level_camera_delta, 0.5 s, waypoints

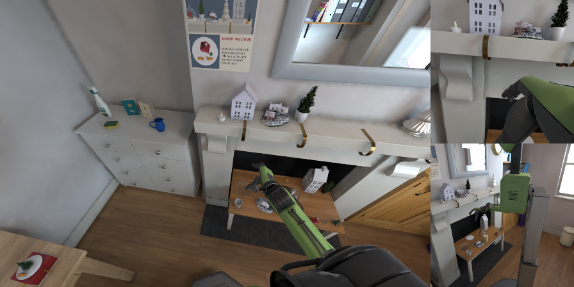R 172 620 404, -39 82 41, 41 -25 88, 96, tips 15 -12 123, 23 106 124, 6 106 125, -10 40 70. Base. Head -14 45. Camera 1217, 0 70 71, 100 0 0

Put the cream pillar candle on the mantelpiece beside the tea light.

R500500500t500500500i500500500m500500500r500500496 B514500474 E500499
